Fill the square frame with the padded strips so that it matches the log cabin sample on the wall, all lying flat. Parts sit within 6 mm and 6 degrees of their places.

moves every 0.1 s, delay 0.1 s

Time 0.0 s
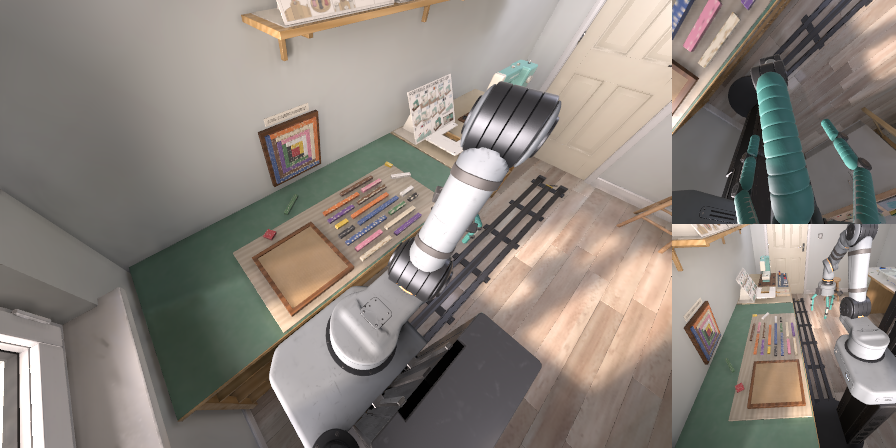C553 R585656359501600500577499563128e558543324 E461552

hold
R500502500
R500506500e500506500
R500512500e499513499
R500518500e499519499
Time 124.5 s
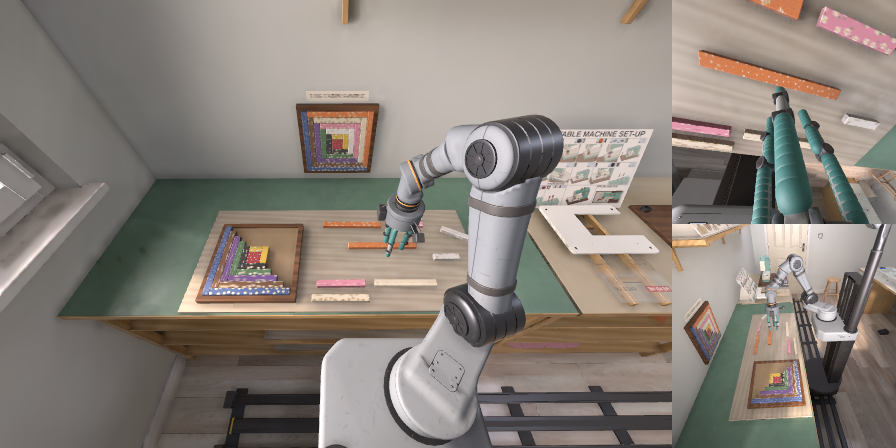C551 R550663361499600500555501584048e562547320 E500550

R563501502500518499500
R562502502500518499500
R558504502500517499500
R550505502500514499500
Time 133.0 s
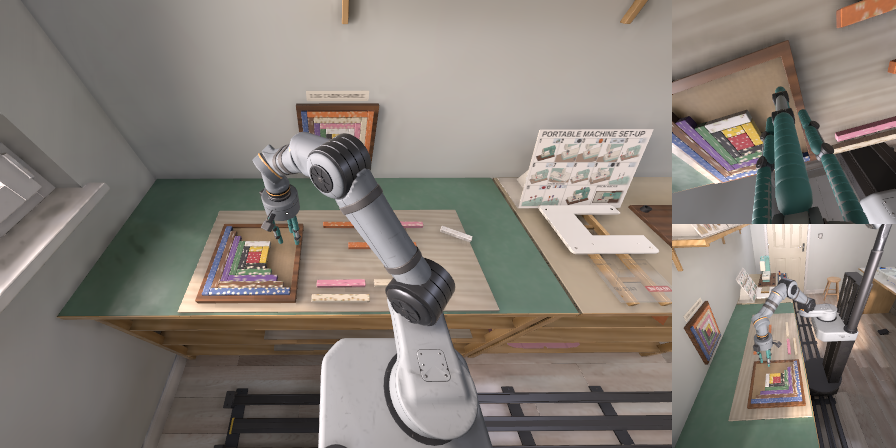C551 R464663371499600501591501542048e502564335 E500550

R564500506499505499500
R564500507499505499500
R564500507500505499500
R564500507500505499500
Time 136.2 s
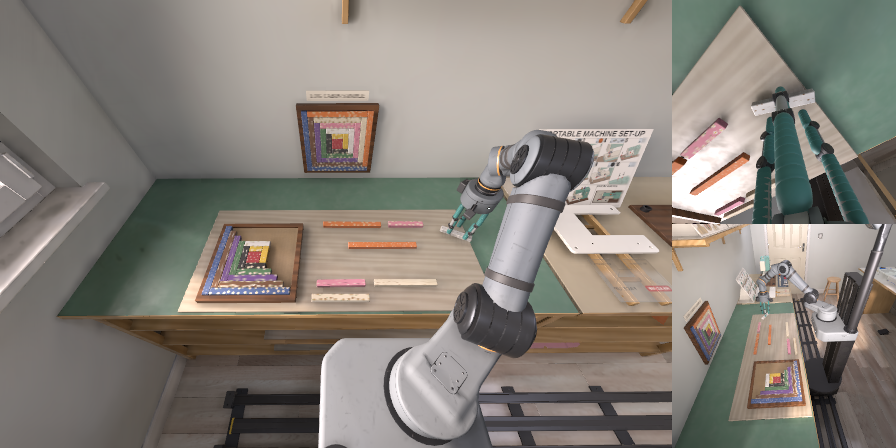C551 R612669382500600501600500504048e593563335 E500550

R500505499499500500479
hold
hold
hold
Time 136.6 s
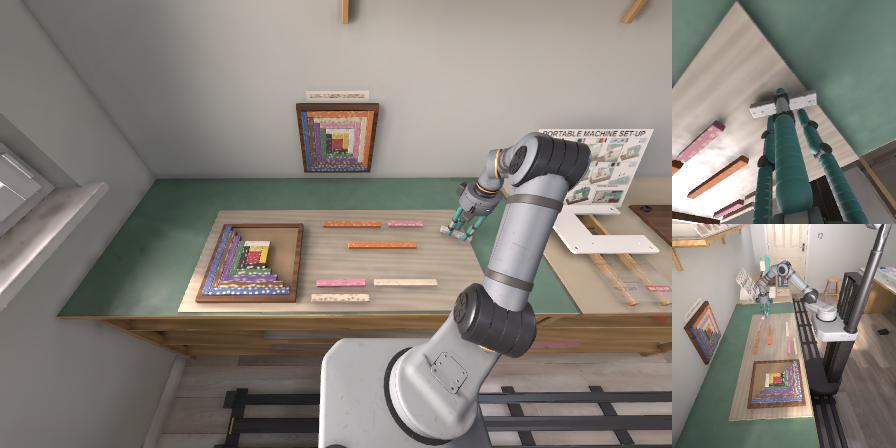C551 R612670381500600500600500504040e593564335 E500550

hold
hold
hold
R500500500500500500492
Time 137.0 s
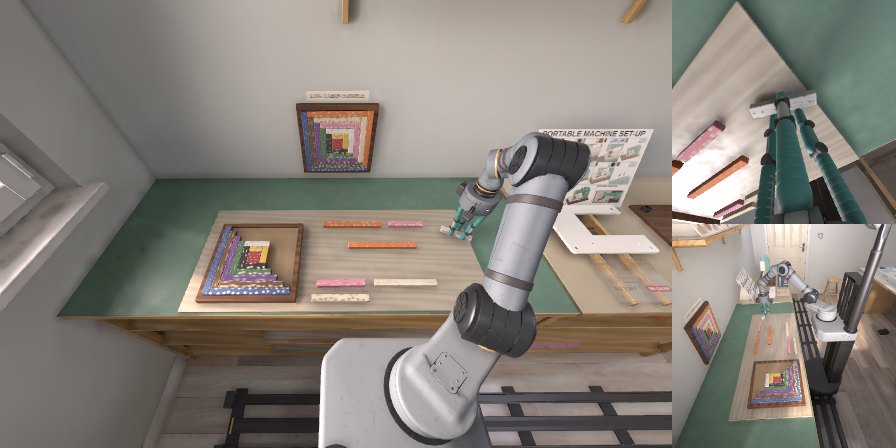C551 R612670381500600500600500504032e593564335 E500550

R500495500
R500486500
R496480499500498500500
R489481498500496500500
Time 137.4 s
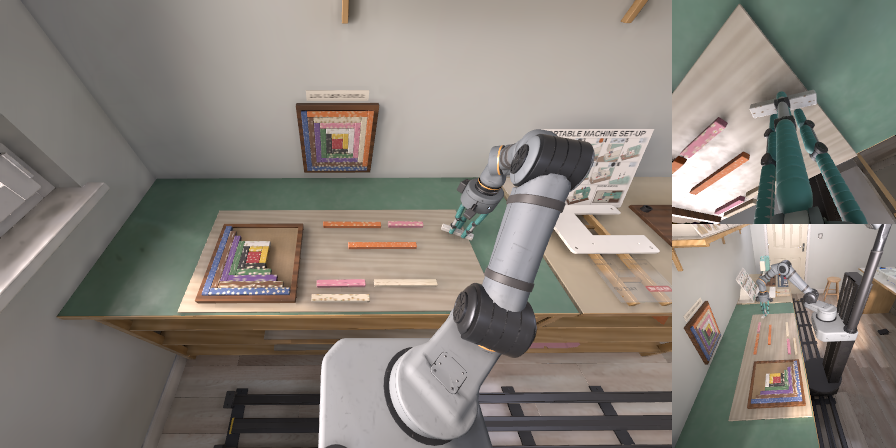C551 R612667381500600500600500505032e592563334 E500550

R477484497500491500500
R463488495500485500500
R450492493499481500500
R442495492499479500500
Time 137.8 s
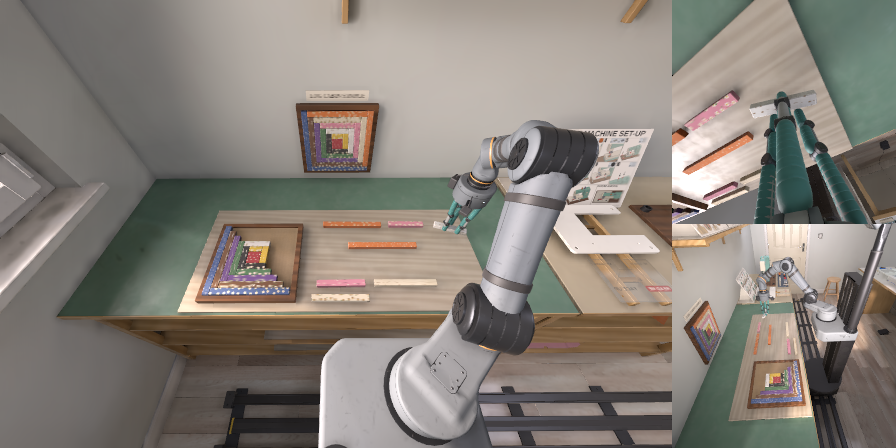C551 R599660380500600501598499522032e586557330 E500550

R440498491499478501500
R439500491499478501500
R439500491500478501500
R438500491500478500500
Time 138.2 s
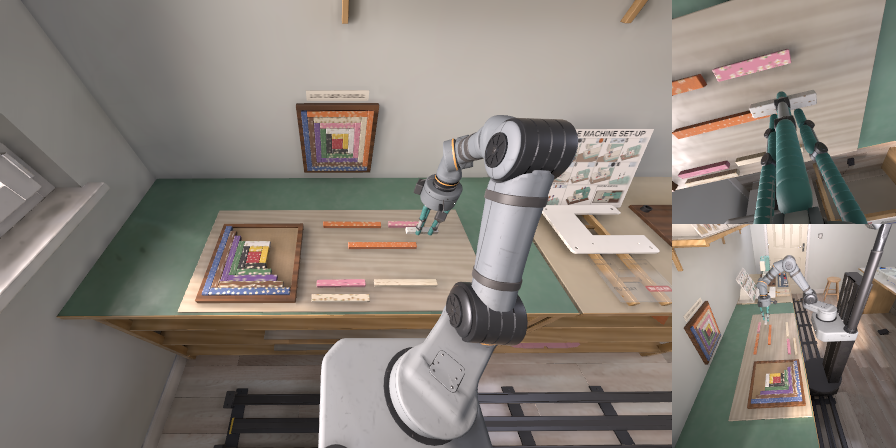C551 R573659376501600500585499552032e573552328 E500550

R438500491499478500500
R438500491499478501500
R438500491499478501500
R439500491500478501500
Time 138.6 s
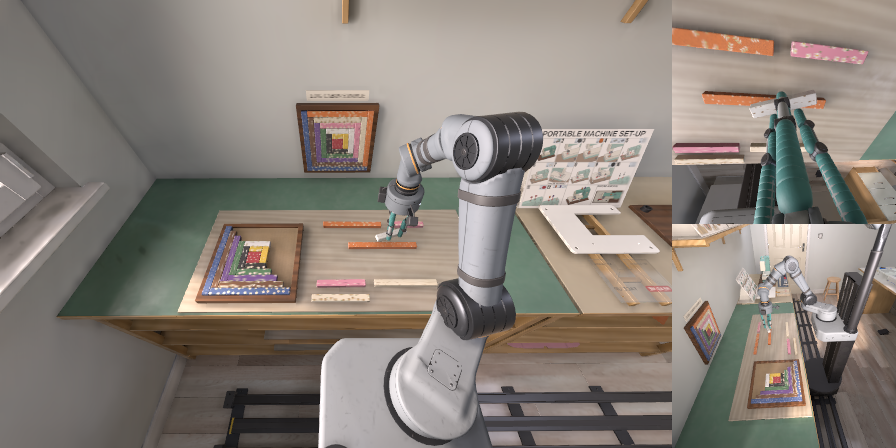C551 R549659373501600500567499575032e559549327 E500550

R438500492500478501500
R438500492500478501500
R438500492500478500500
R439500492500478500500e466507502
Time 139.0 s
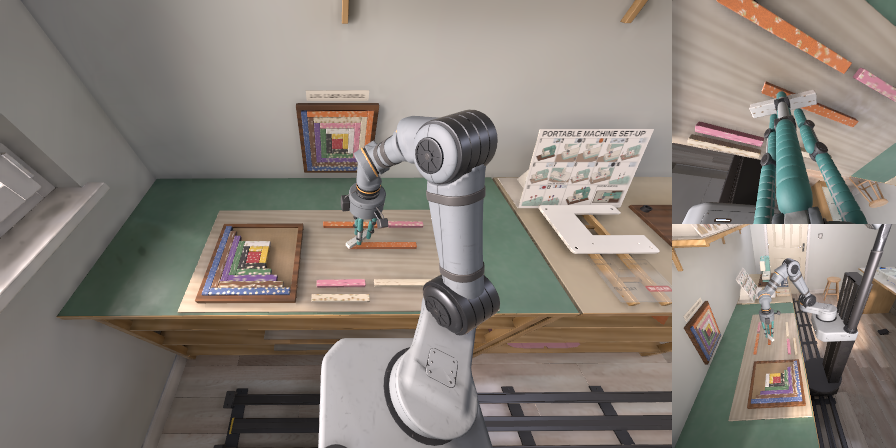C551 R519659369501600500534500594032e544550327 E500550

R439500491500478501500
R439500491500478501500
R438500492500478501500
R437500492500478501500
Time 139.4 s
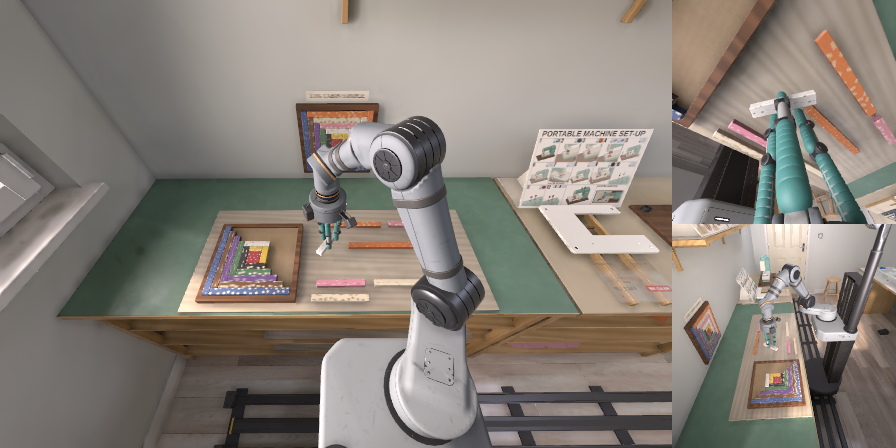C551 R492659365501600500502500600032e527553328 E500550

R437501492500478501500
R438501492500478501500
R441502493501479501500
R446504493501480501500
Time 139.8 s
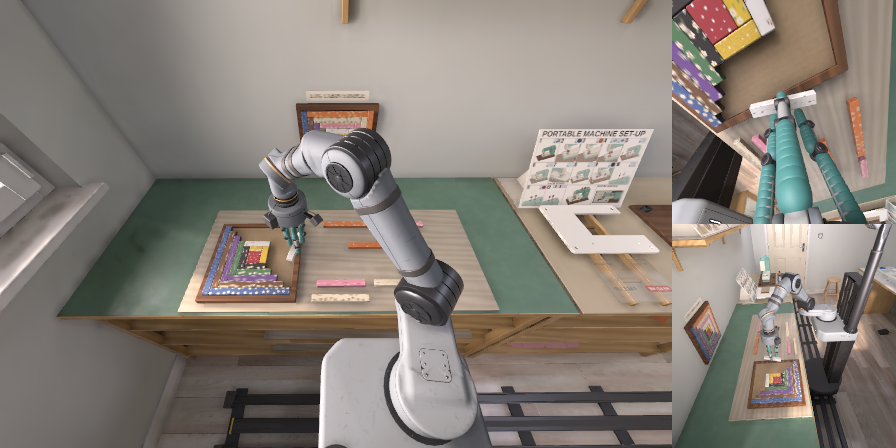C551 R465660362501600500469501595032e509558329 E500550

R457505494501484501500
R472505497501490501500
R486503499500495501500
R495501500
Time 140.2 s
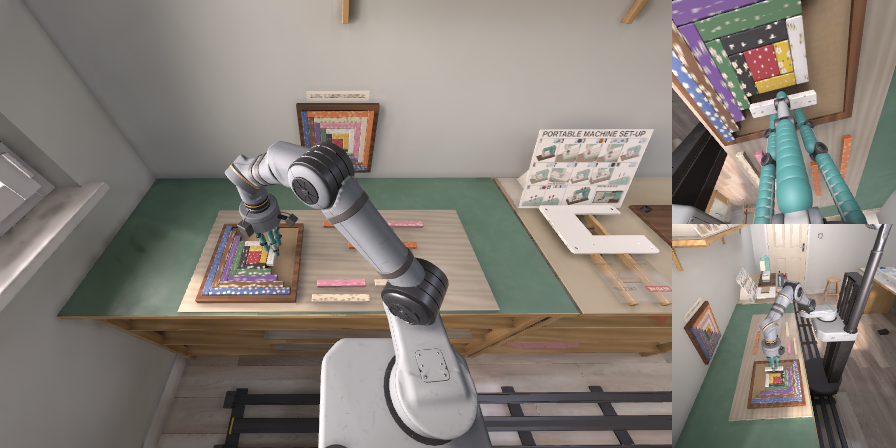C551 R449662359501600501450500587032e495564329 E500550

hold
hold
hold
R500505501
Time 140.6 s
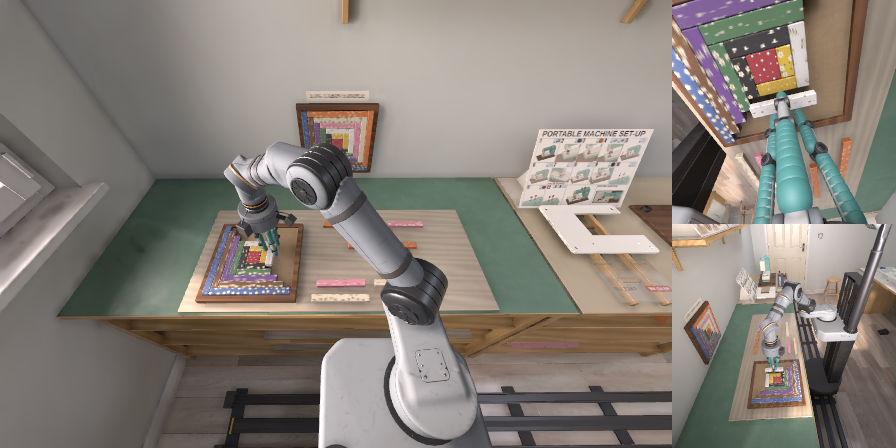C551 R448662359500600500450500586032e494565329 E500550

R500511502501500500500
R499512501
R498509499
R497505497
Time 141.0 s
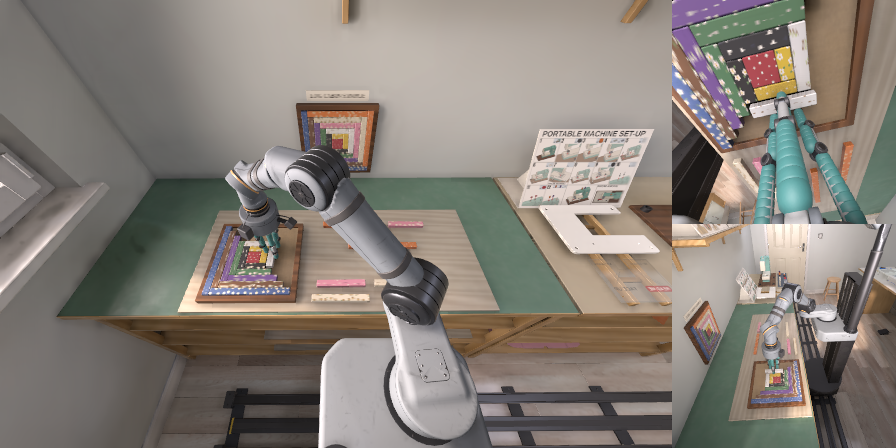C551 R448666360500600501450499586032e493566330 E500550

R496502496
R497500496
hold
hold
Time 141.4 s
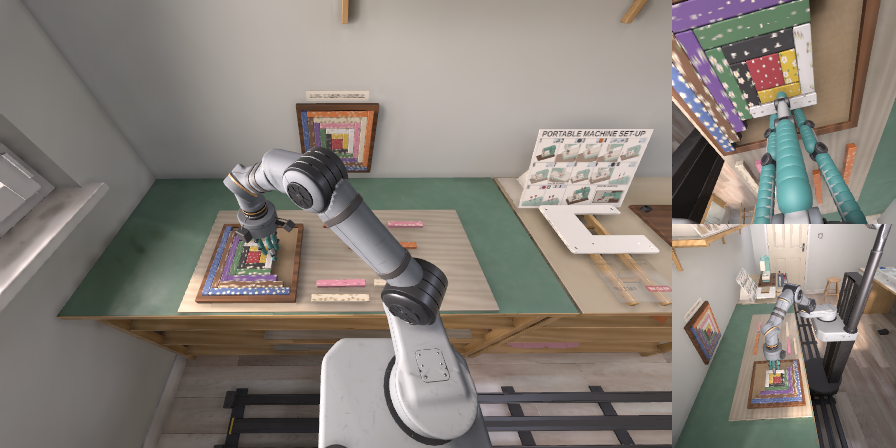C551 R447667359500600501450499587032e492567329 E500550

hold
R499500500500500500513
hold
hold
hold
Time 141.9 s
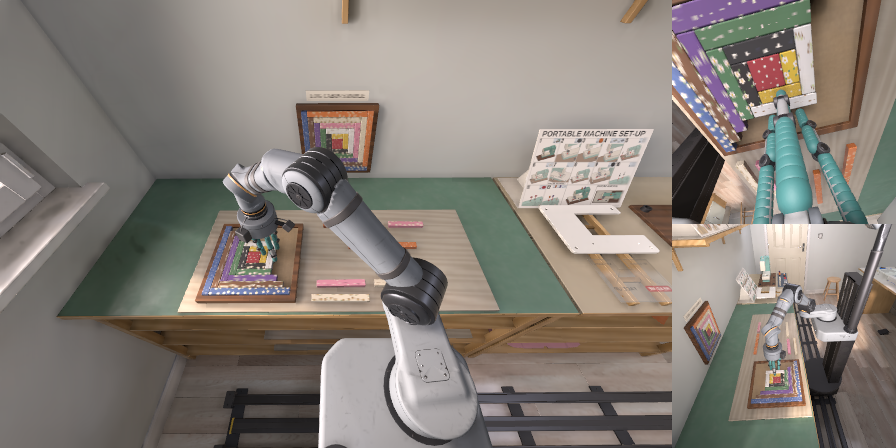C551 R446667358500600501450499587042e492567329 E500550

hold
hold
R500497500499500500500
R500490500
R504488501499501500503
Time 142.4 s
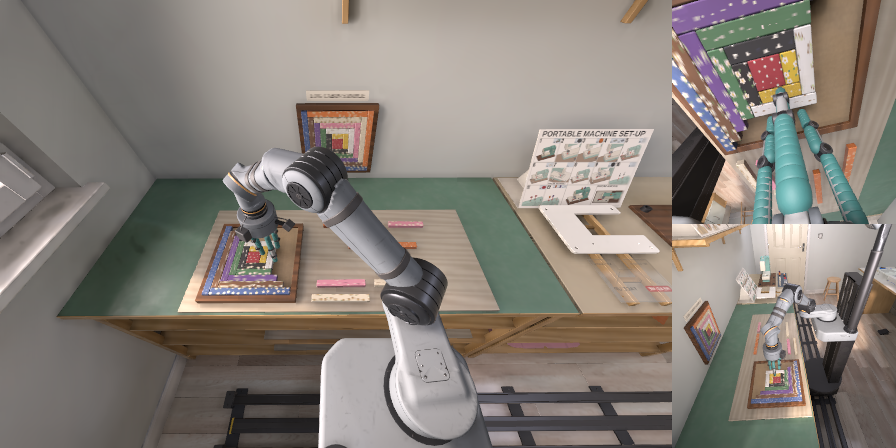C551 R446666359500600501450500587045e492567329 E500550

R511492503499504500500
R523497507500509500500
R536499512500515500500
R548499516500520500500
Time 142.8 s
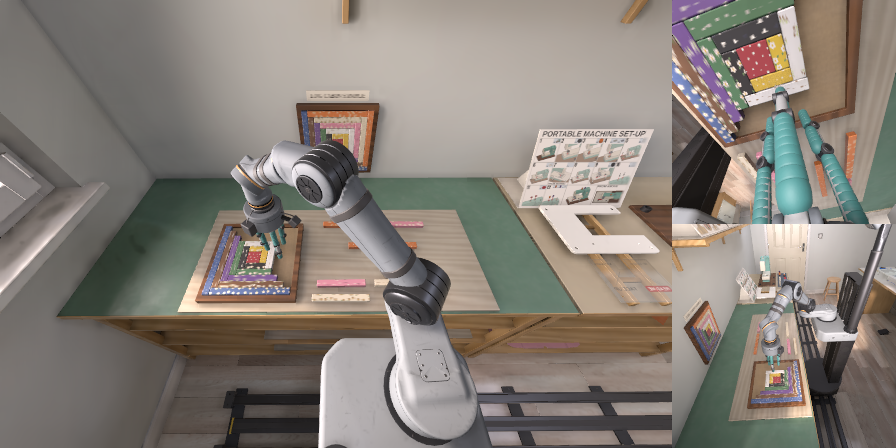C551 R453663361500600500458500591048e496564330 E500550

R557499519500522500500
R560499520499522500500
R561499520499523500500
R562500520500523499500
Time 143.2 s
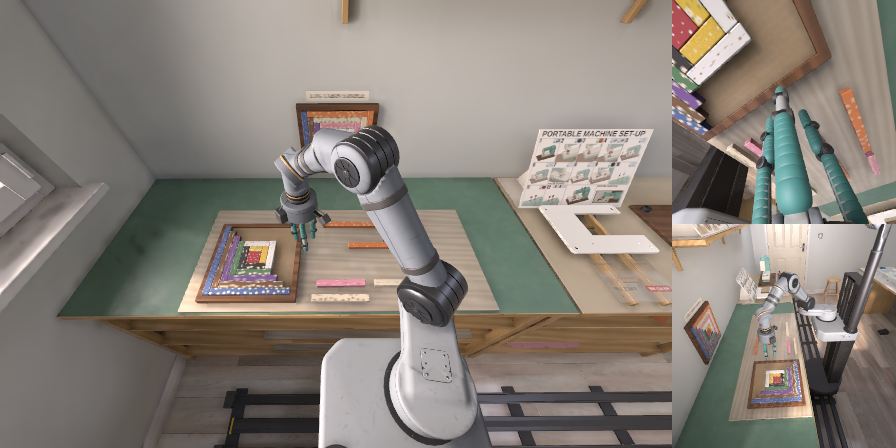C551 R478662369499600500490500599048e512559332 E500550

R561500519500522499500
R561500520500522499500e538498507
R561500521500523499500e538500507
R560500520500523500500
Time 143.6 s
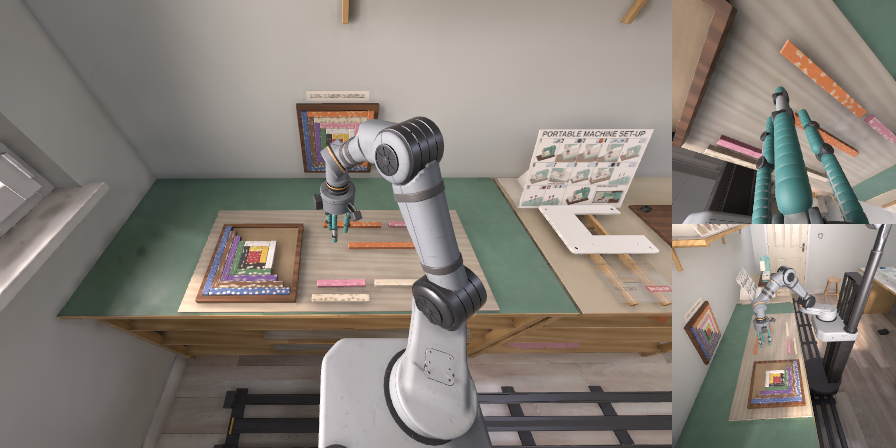C551 R504662377500600500524500597048e530556335 E500550

R561500520500523500500
R561500520500522499500
R560500520500522499500
R559501520500522499500
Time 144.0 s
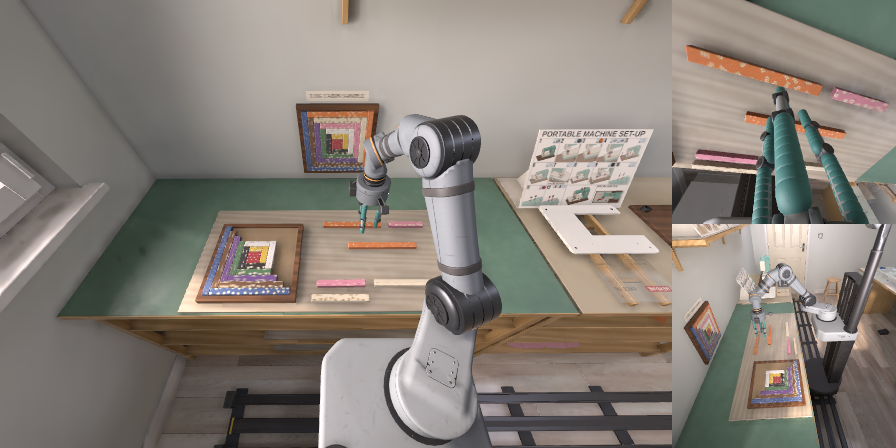C551 R531662386500600500555500584048e545556338 E500550

R560502521500523500500
R558503520500522500500
R553504518500520499500
R542505514501515499500
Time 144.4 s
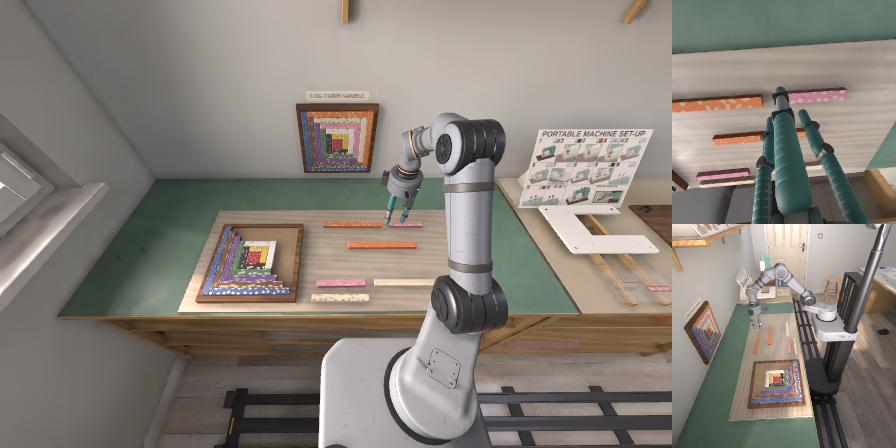C551 R557663394499600499580501561048e559559343 E500550

R526505509501510499500
R514504505500505499500
R505501503
hold
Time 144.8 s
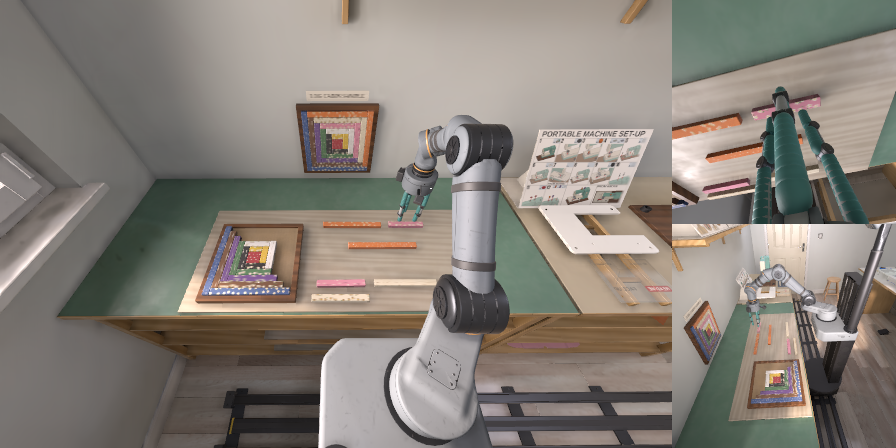C551 R567665398500600499587501550048e566563346 E500550

R500500500501500500500
hold
hold
R500504491
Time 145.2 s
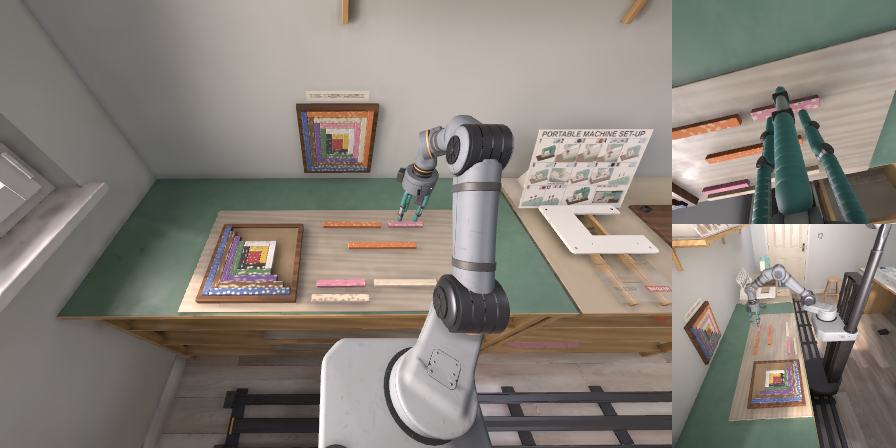C551 R567665398500600500587500550048e566563346 E500550

R500508483
R501509486
R500509493
R500509498
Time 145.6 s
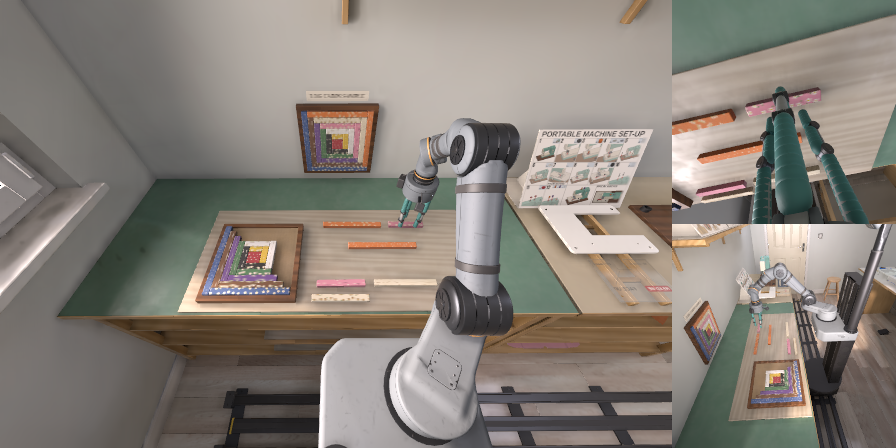C551 R568668393500600501587500550048e567561344 E500550

R500507499500500500479
hold
hold
hold
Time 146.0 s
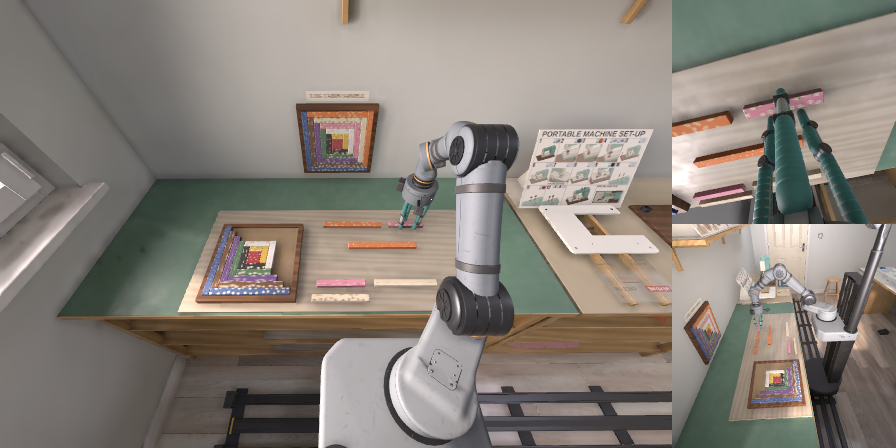C551 R567671392500600500587500550043e567562344 E500550

hold
hold
hold
R500500501500500500492
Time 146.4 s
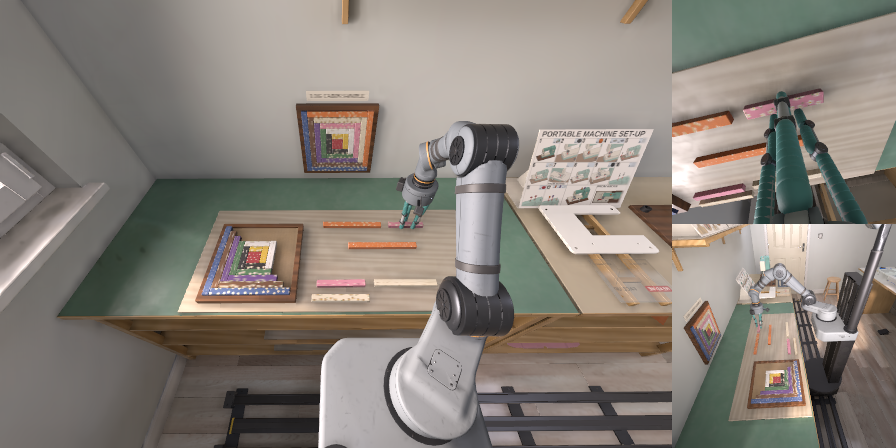C551 R567671392500600500587500550032e567562344 E500550

R500499500
R500491500
R499482500
R493479499
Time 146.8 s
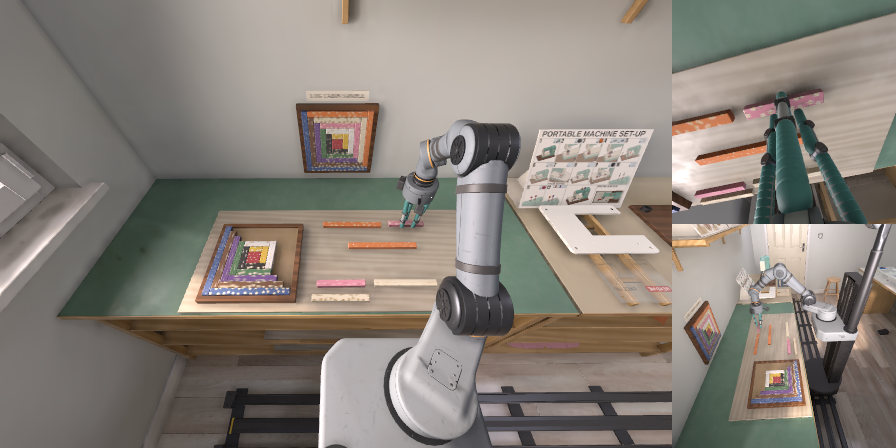C551 R567668392500600501587500549032e567561343 E500550

R484482498
R470486496
R457489494
R447493492
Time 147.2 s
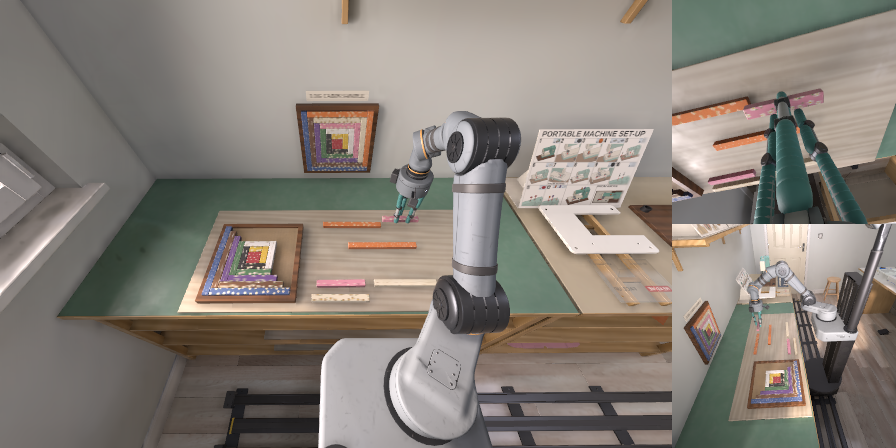C551 R558661391500600501587500549032e563557340 E500550

R441497491
R439500491499499500500
R439501492
R438500492500500500500e467504499
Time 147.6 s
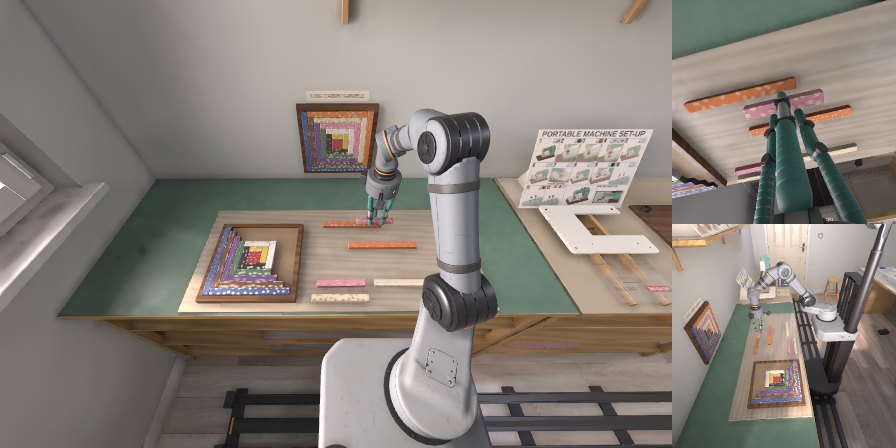C551 R536659388500600500587500550032e549555339 E500550

R439500492
R439500491
R438500491
R439500492
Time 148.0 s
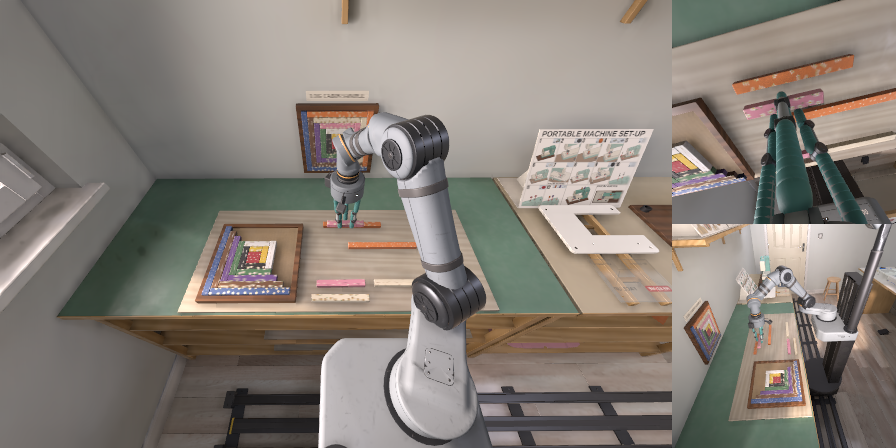C551 R506659384500600500587499550032e533557339 E500550

R440500492
R439500492
R439500492
R439500492
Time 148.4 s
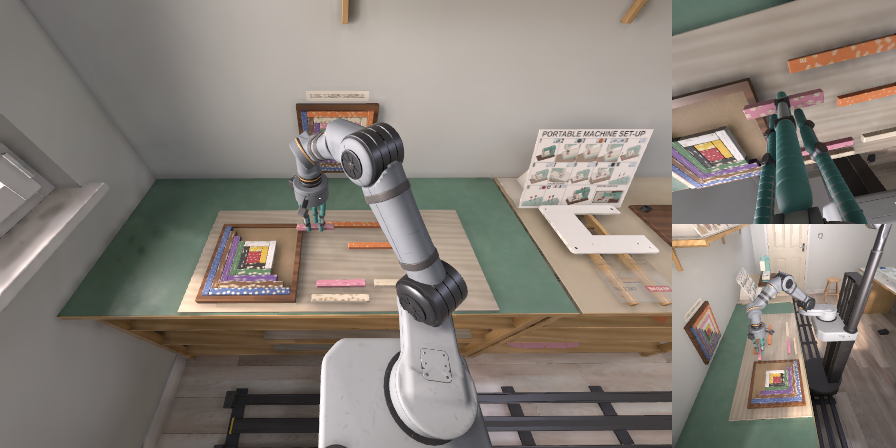C551 R479659381500600500587500550032e516560339 E500550

R439500492501499500500
R439501492
R439502492
R444503493
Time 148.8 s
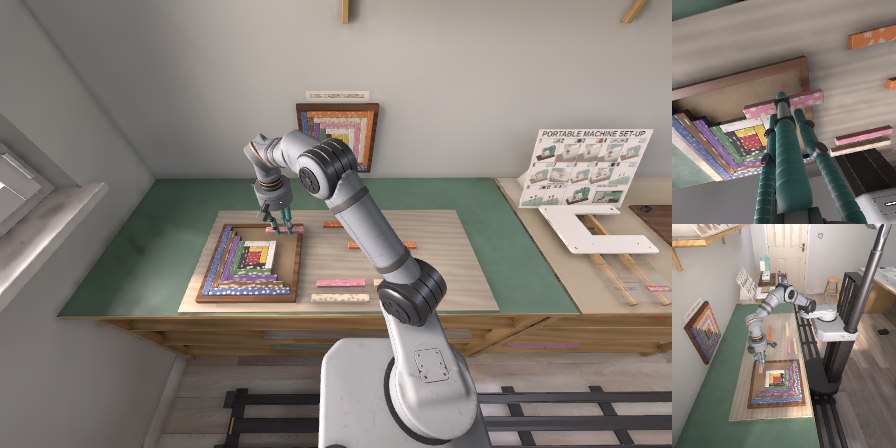C551 R453660377501600500587499550032e497568338 E500550

R451504494
R465504496
R478504498
R490502500
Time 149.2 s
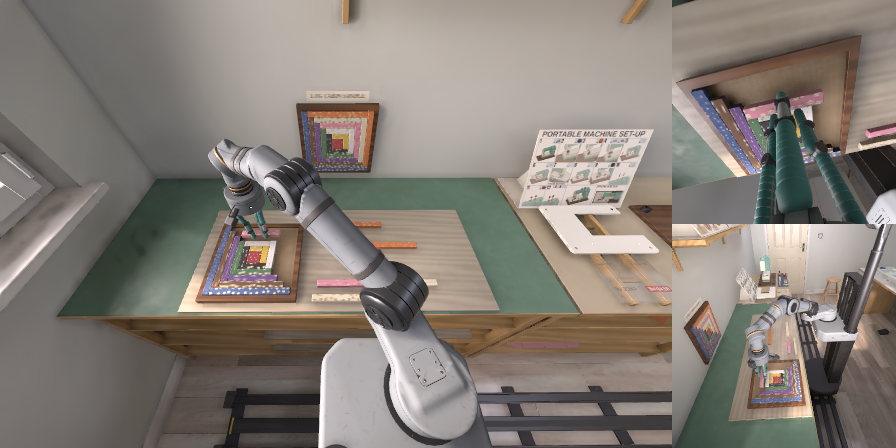C551 R434661375501600501587499550032e480577337 E500550

hold
hold
hold
R501506500
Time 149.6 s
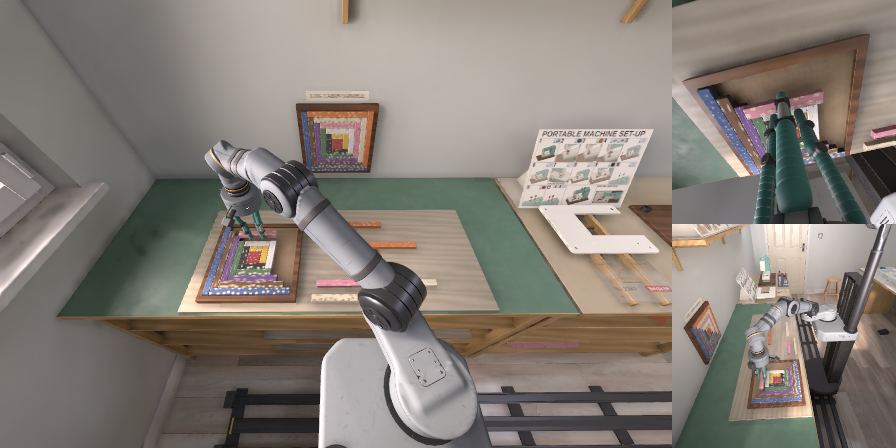C551 R433662375500600501586499550032e478579337 E500550

R502512500
R502513499
R500509498
R497505497
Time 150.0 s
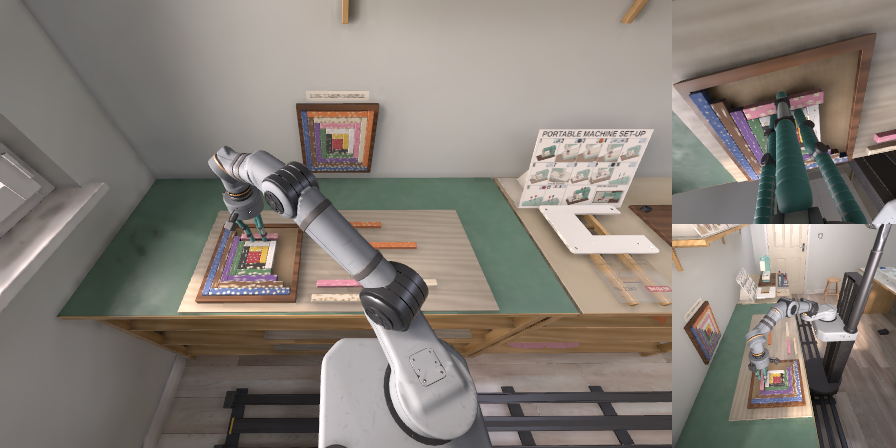C551 R433666374500600501586499550032e478580337 E500550

R495502495
hold
hold
R499500499499500500500
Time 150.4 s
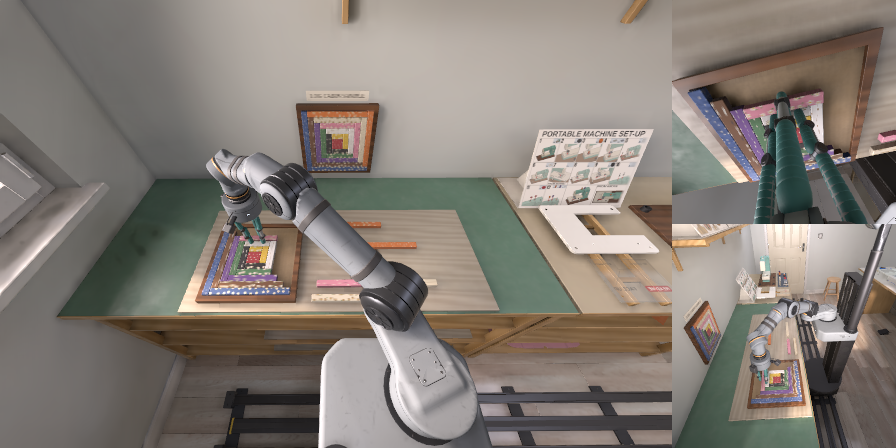C551 R432667373500600501587499550032e477580337 E500550

hold
hold
R499500499500500500513
hold
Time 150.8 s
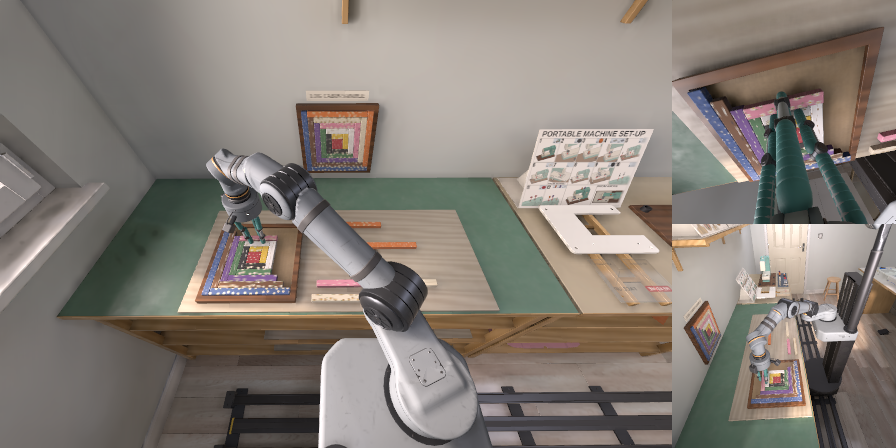C551 R432667373500600501587499550032e477580337 E500550

hold
hold
hold
hold
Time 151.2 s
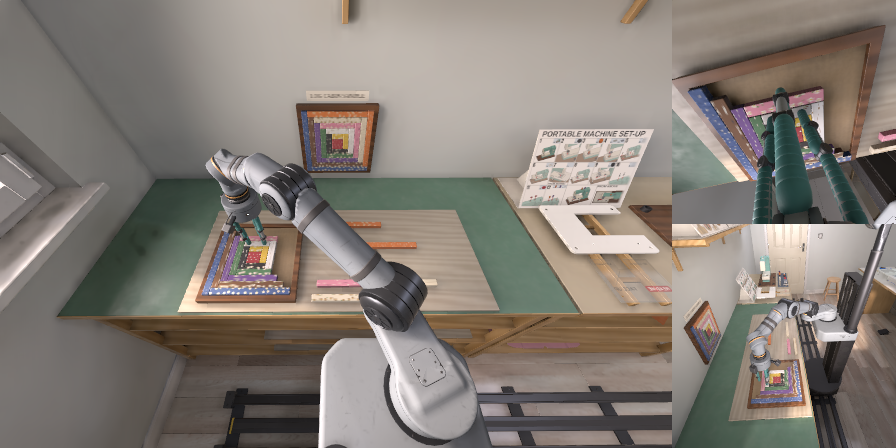C551 R432667373500600501587499550045e477580337 E500550

R501499501
R501494501
R502488500499500501503
R506489496
R514495492
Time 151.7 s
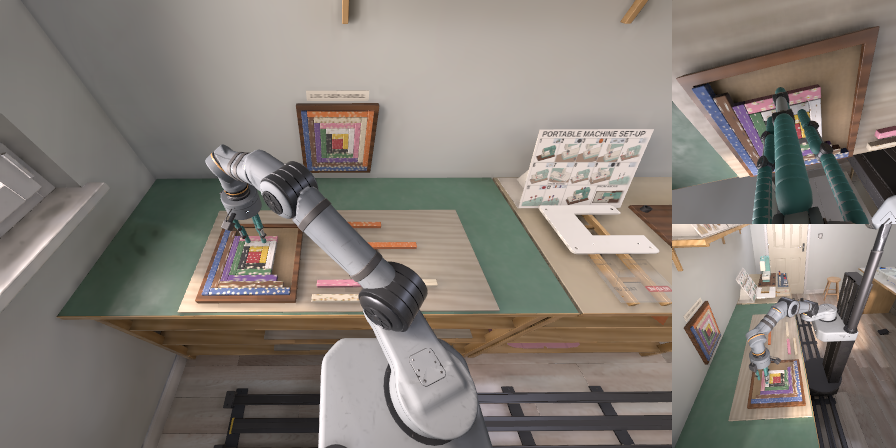C551 R432664373499600500587500550048e478579337 E500550

R527498485
R540499479
R550498473
R554499470500500499500e545471483
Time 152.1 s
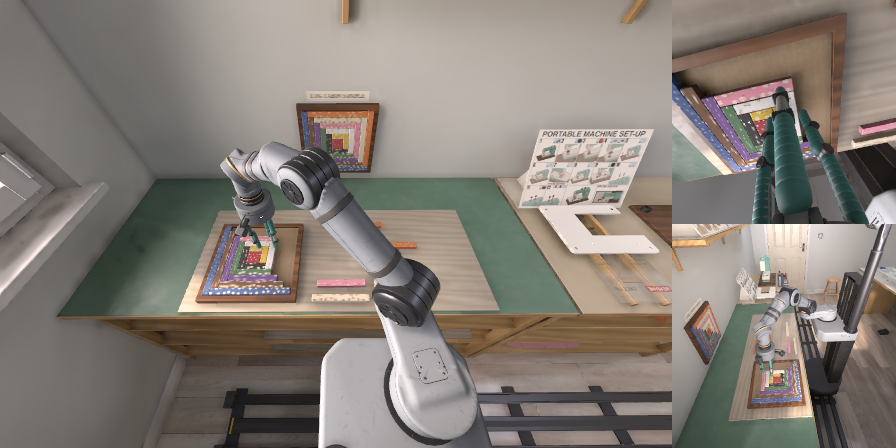C551 R445663365499600500586501550048e488569333 E500550

R556500468e546476482
R556500468e543477482
R556499468
R556500469
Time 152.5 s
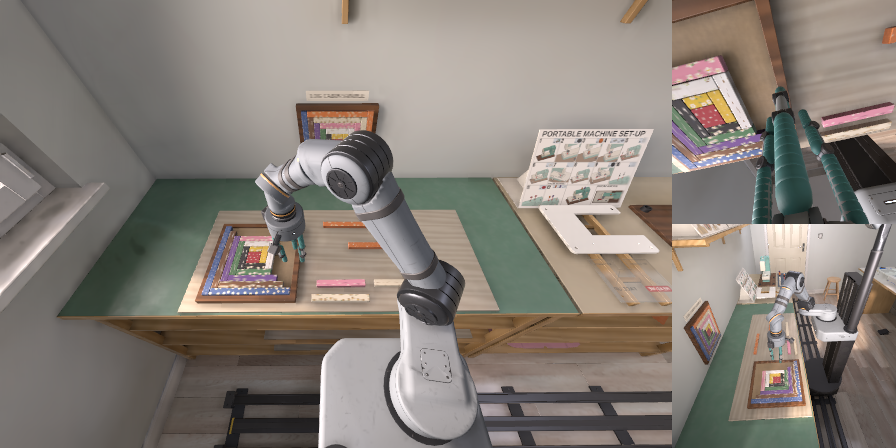C551 R469663352499600501586500550048e509557325 E500550

R556502469
R556503469
R551505471
R545506475
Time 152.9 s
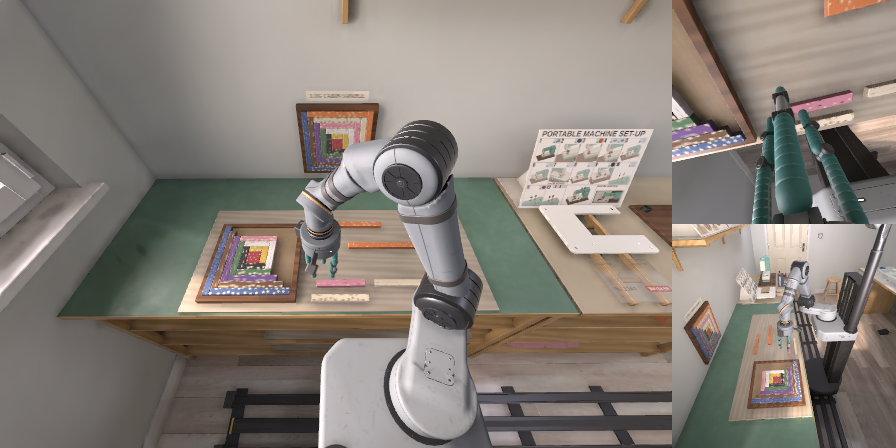C551 R493663339499600501586500551048e527548316 E500550

R532507482
R519506489
R508504495
hold
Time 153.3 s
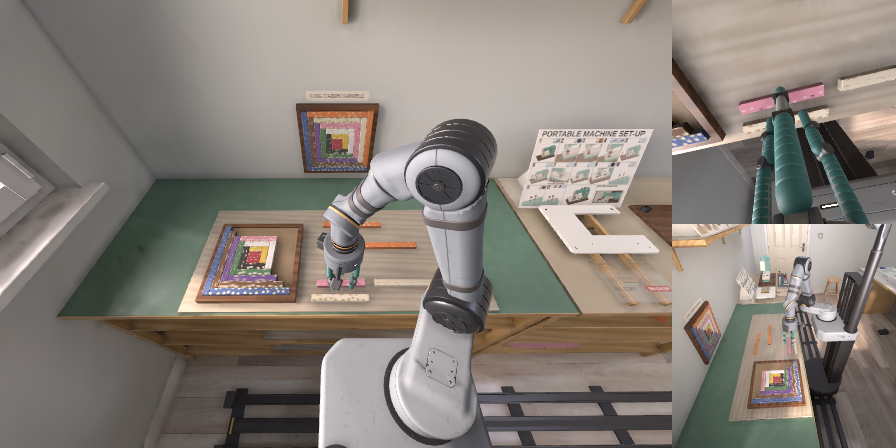C551 R505666332499600501586500550048e536545311 E500550

hold
hold
R498502502500499500500
R496504503
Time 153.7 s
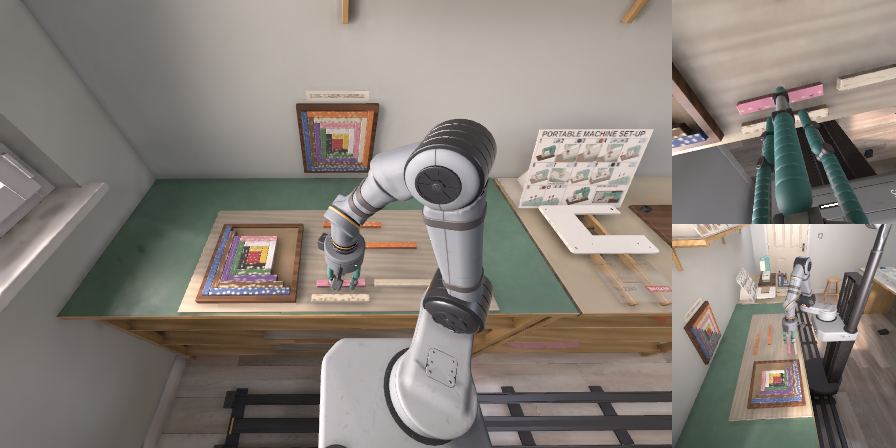C551 R505666332500600500586500551048e536546311 E500550

R497507502
R499509501
R500508501
R500506500500500500479
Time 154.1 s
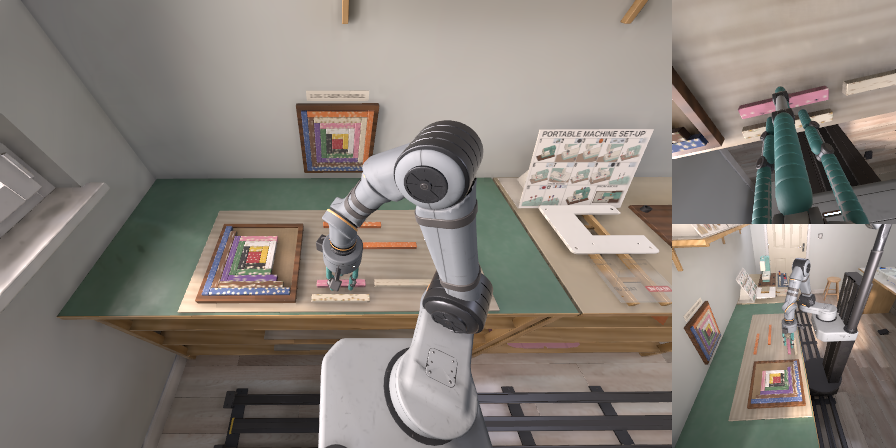C551 R504669332500600500586500551048e533547313 E500550

hold
R500501500
hold
hold
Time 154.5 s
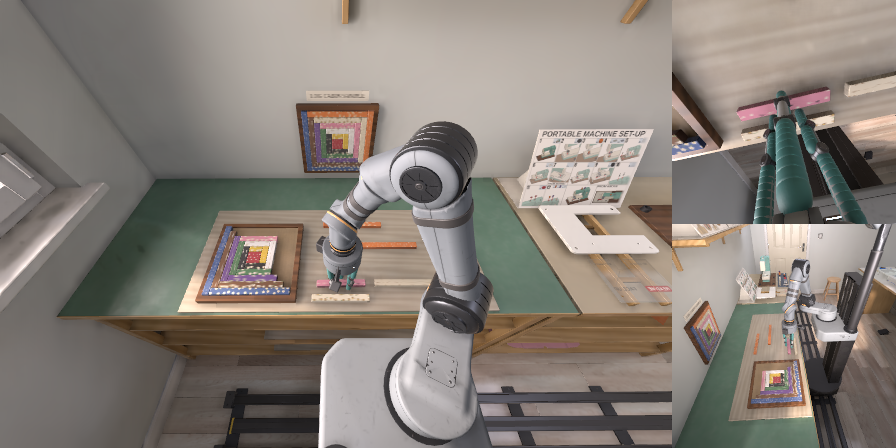C551 R504671332500600500586500551035e532548314 E500550

hold
hold
R500500500500500500492
R500499500
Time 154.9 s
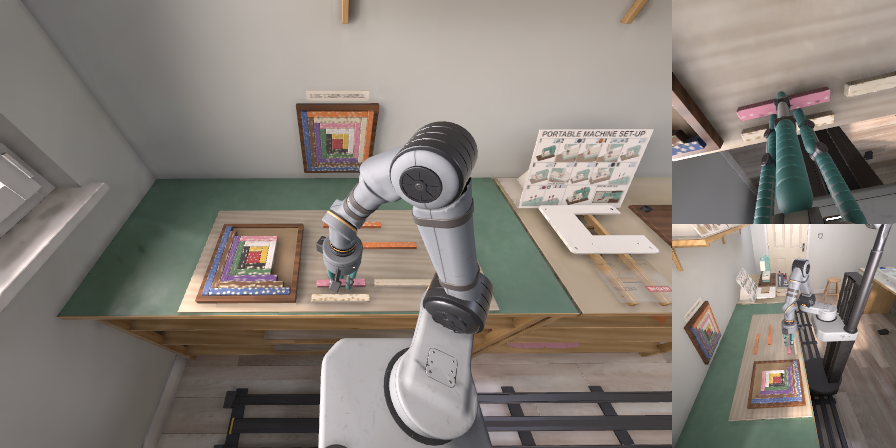C551 R504671333500600500586500551032e532548314 E500550

R500491500
R499482500500499500500
R495480502500495500500
R489483506500489500500
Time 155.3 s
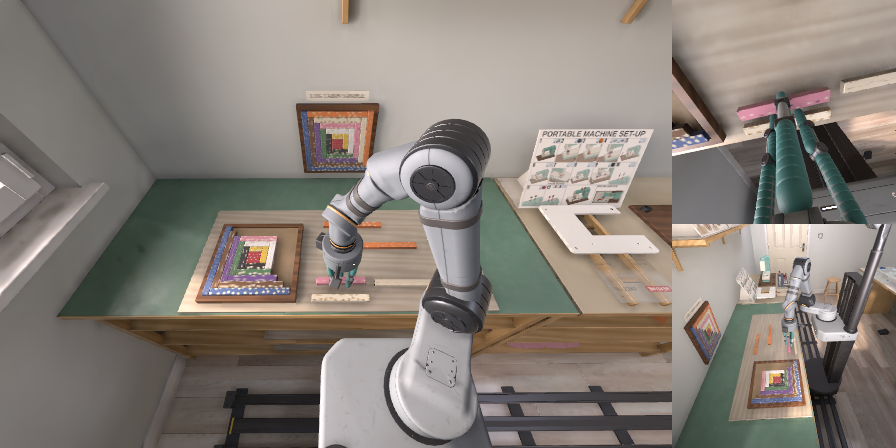C551 R503665333499600500585500552032e535546312 E500550

R477487512500479500500
R467489517500470499500
R460494521500464499500
R456498523500462500500
